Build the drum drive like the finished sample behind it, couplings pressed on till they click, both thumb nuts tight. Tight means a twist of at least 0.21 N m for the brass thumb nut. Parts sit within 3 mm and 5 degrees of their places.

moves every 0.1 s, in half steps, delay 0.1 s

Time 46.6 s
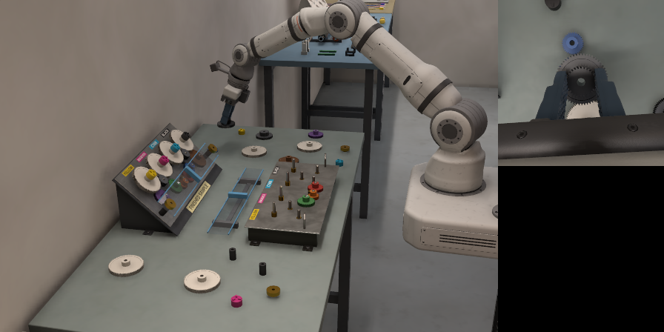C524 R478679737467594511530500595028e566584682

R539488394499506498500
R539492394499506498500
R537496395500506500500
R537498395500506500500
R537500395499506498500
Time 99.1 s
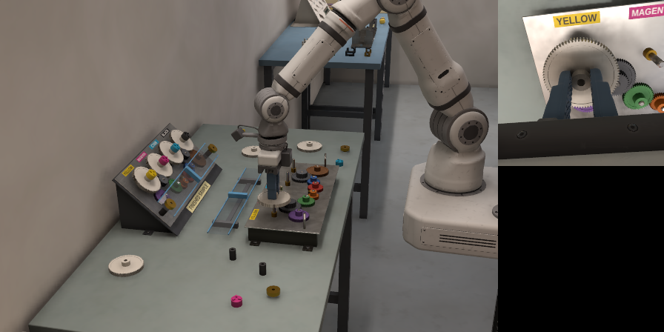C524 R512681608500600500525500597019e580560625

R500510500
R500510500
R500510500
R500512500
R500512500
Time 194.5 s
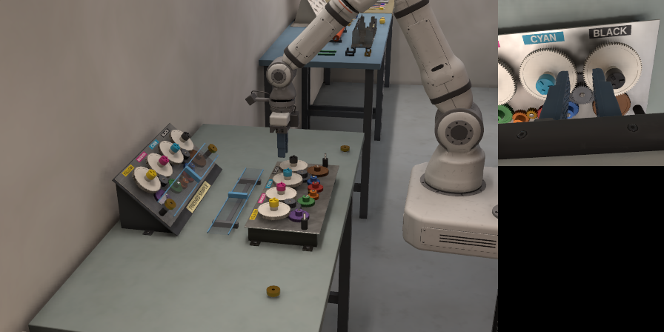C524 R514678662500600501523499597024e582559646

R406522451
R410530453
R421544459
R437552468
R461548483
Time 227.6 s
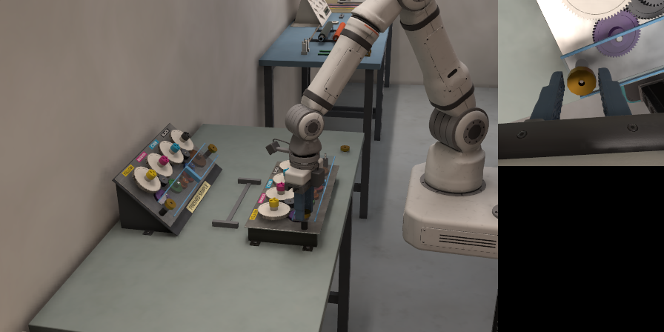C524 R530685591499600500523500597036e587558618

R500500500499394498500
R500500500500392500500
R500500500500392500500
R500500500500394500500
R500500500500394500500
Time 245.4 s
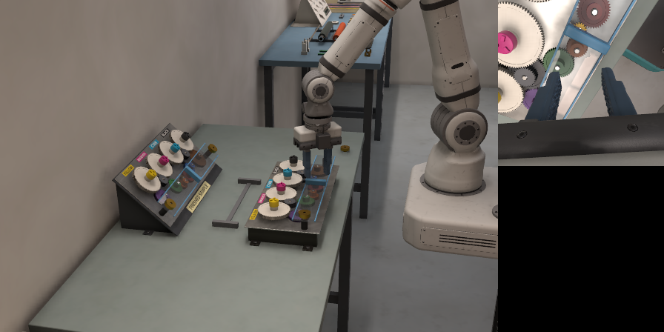C524 R543676637500600500593501538042e606549636

R532500611502476499500
R532500611502474499500
R532500611503472501500
R535500612503474501500
R532500611502474499500
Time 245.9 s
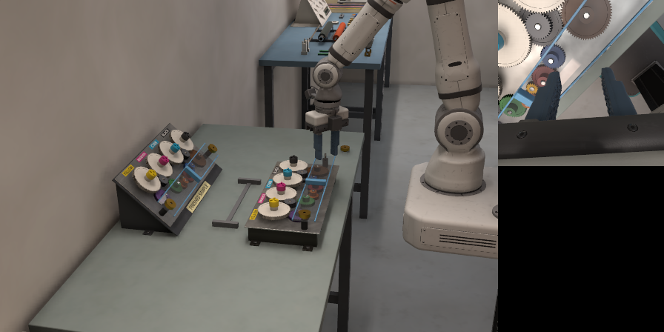C524 R551676663499600499583501556042e611549643

R532500611502472499500
R534502613502472499500
R534502613502474499500
R532502611502474499500
R531506612503474501500
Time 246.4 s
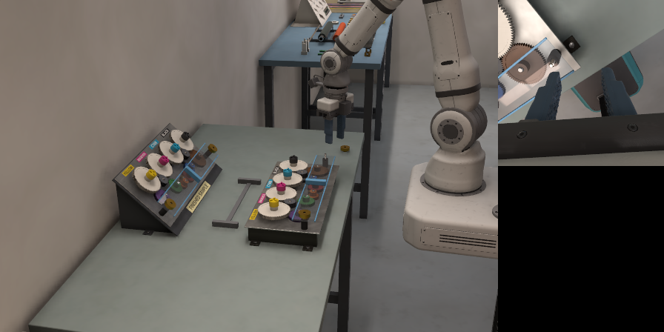C524 R560677695500600499565501576042e609550653

R532510614503474501500
R534514613502474499500
R531520609502476499500
R530532608502478499500
R530542603502478499500
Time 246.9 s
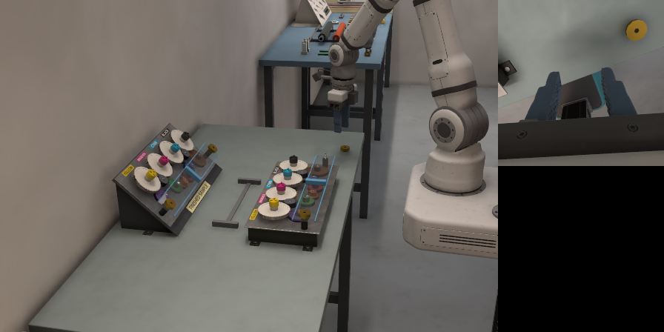C524 R568682724500600499547501588042e606555669

R525560590502480499500
R519570570503482501500
R511562541501482502500
R504544517500484500500
R501522504502490499500
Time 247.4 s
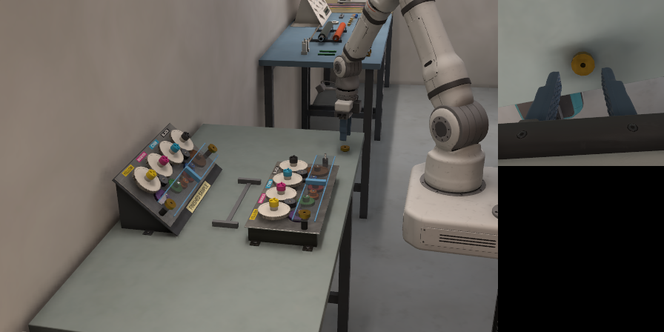C524 R572697736500600499533501595042e602564686

hold
R500502500
hold
R500502500
R500506500
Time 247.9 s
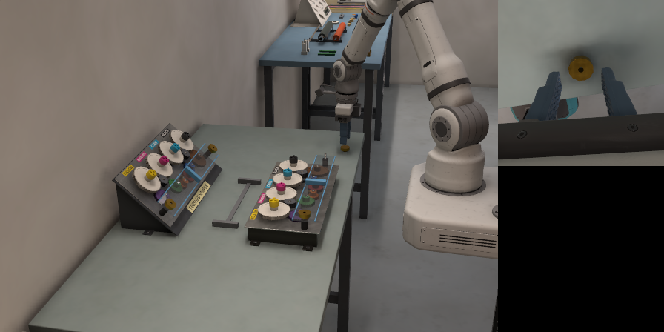C524 R572697737500600500532500595042e601565687

R500514500
R500526500
R500534500
R500530500
R500520500
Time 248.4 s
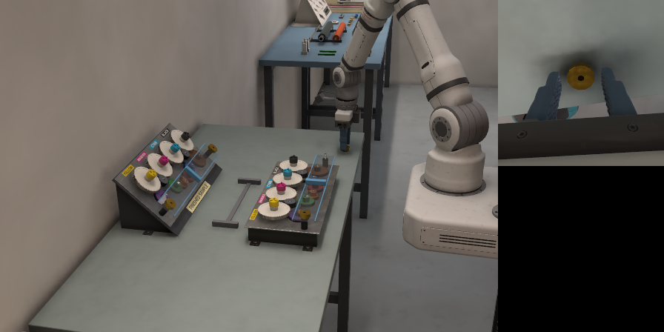C524 R572704737500600500532500595042e599568690

R500510500
hold
hold
R500498500500500500460
R500498500500500500460
R500500500500500500460
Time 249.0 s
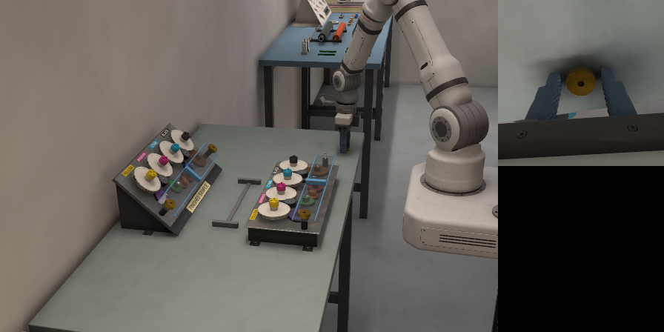C524 R572705737500600500532500595037e598569691

hold
hold
hold
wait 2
R502486499500498500500
R499468496500494500500
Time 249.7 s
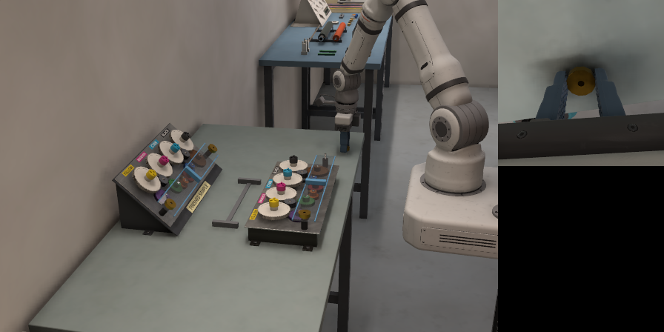C524 R572704736500600500532500595028e599568691

R495442486500490500500
R488422472500484500500
R479420449500480500500
R472432427500478500500
R464450413500478500500
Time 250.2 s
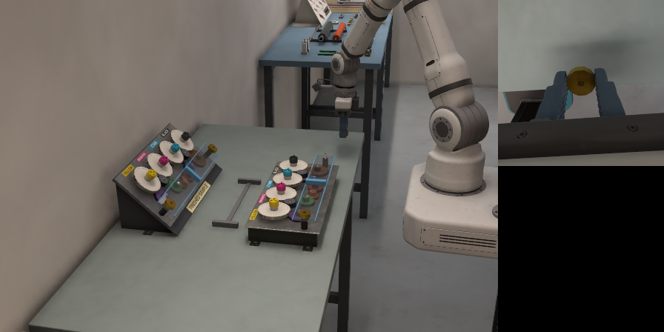C524 R567685724500600501515499599028e603558675

R463462407498476501500
R462474402498476501500
R461480401497476499500
R460488399499476498500
R460492399500476500500
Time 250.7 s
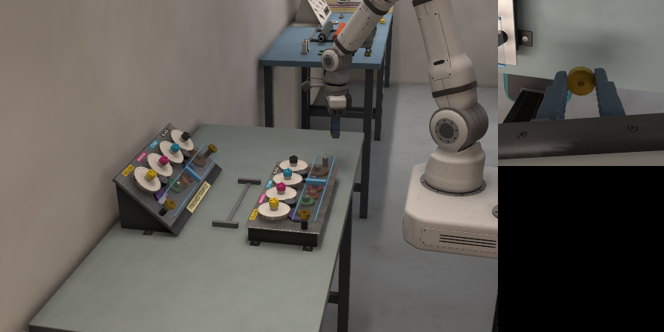C524 R557679697500600501493499600028e605552658

R460498403498478501500
R464502413498480501500
R475512439498484501500
R487518467498488501500
R495514489498492501500
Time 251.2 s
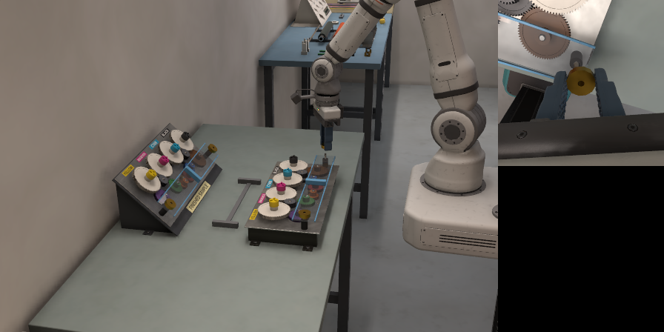C524 R551681681500600500479500598028e603551651

hold
R500500500500500500500
R500498500
hold
hold
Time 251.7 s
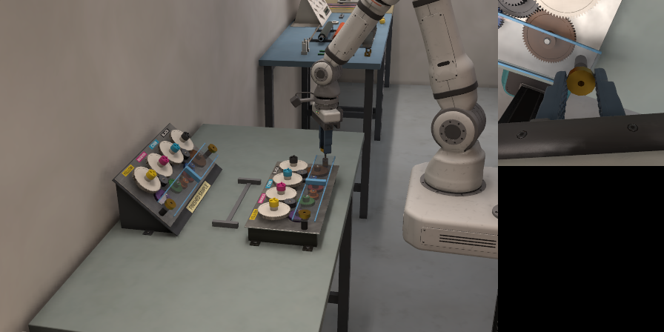C524 R550682681500600500477500597028e603551652

hold
R500502500
R500504500
R500506500
R500508500
R502510499
R502512499
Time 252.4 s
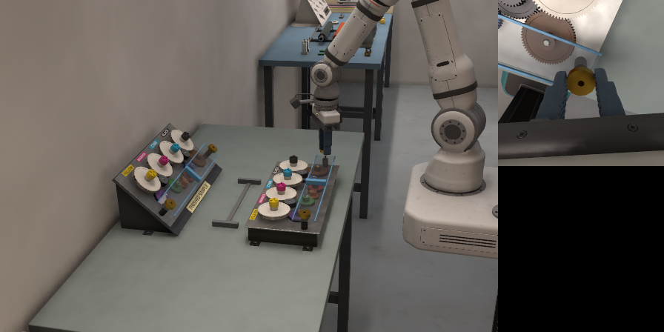C524 R550684681500600500477500597028e602552652

R500510500
R500506500
hold
hold
R500502500500544500500
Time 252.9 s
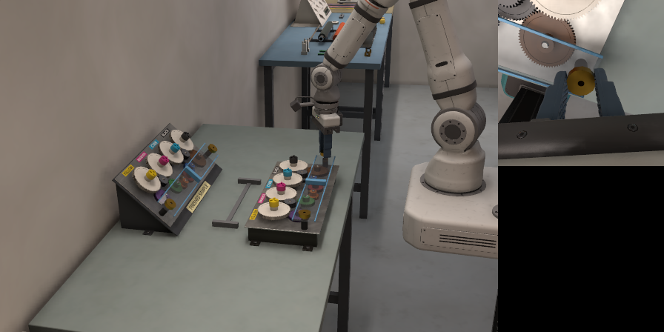C524 R550685681500600500478500598028e601552653

R500502500500588500500
R500502500500608500500
R500502500500610500500
R500502500500610500500
R500502500500610500500
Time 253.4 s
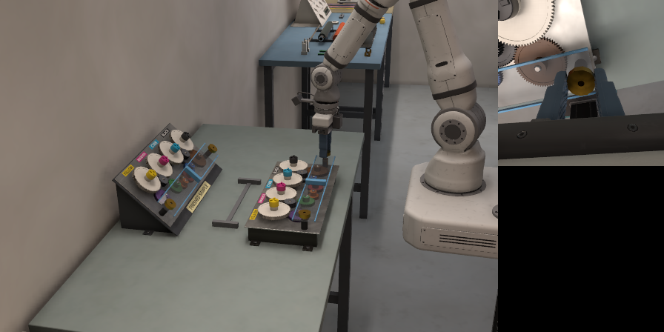C524 R550685681500600500555500583027e600552653

R500502500500612500500
R499502498500612500500
R499502498500612500500
R499502498500610500500
R499502498500610500500
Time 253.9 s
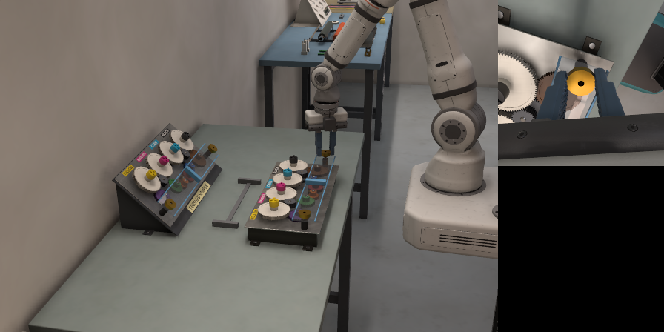C524 R550685681500600500600500498027e600552653

R499502498500612500500
R499502498500612500500
R499502498500610500500
R497502499500610500500
R497502499500612500500
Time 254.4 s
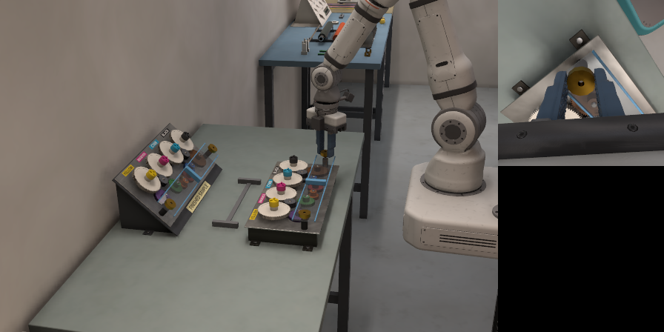C524 R551685681500600500543500410027e600552653

R497502499500612500500
R497502499500604500500
R497502499500566500500
R497502499500526500500
hold
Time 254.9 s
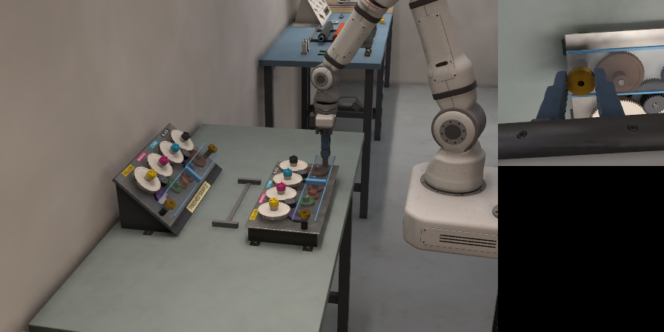C524 R551685681500600500476500403027e600552653

hold
R500500500
hold
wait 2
R500500500500500500510
R500500500500500500508
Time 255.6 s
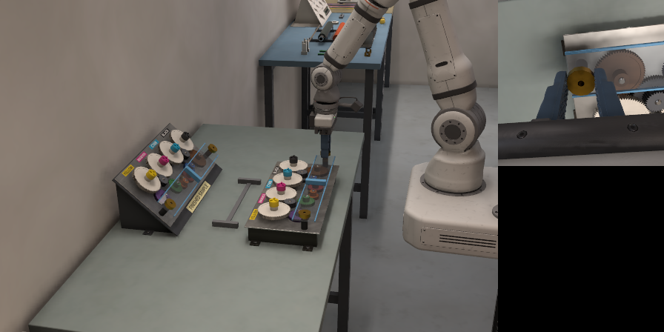C524 R551685681500600500475500403027e600552653

hold
hold
R500500500500498500500
R498500501500464500500
R497500499500424500500
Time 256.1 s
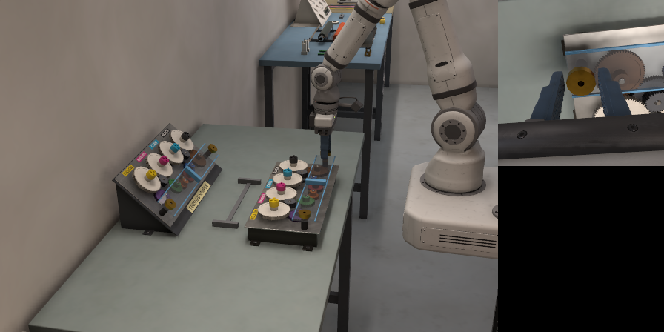C524 R550685681500600500484500401035e600552653

R497500499500400500500
R500500500500394500500
R501500502498392501500
R500500500498392501500
R500500500500394500500
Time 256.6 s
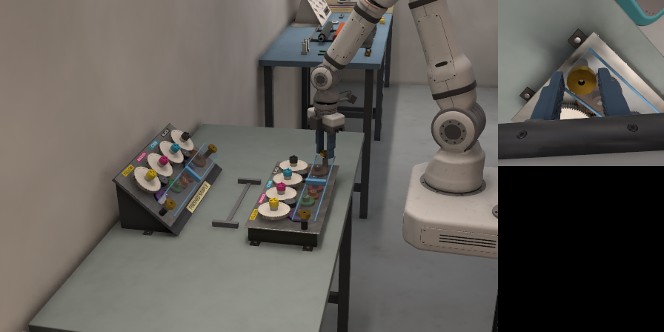C524 R550685681500600500572500430035e600552653

R500500500500394500500
R500500500500392500500
R500500500500392500500
R500498500500394500500
R500498500500394500500
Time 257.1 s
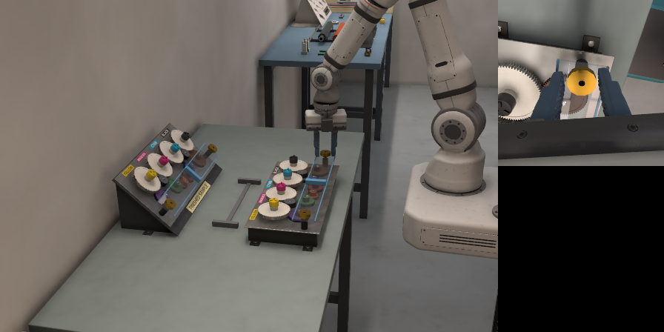C524 R550685681500600500598500521035e600552653

R500500500500394500500
R500500500500392500500
R500500500500392500500
R502500499500394500500
R502500499500394500500
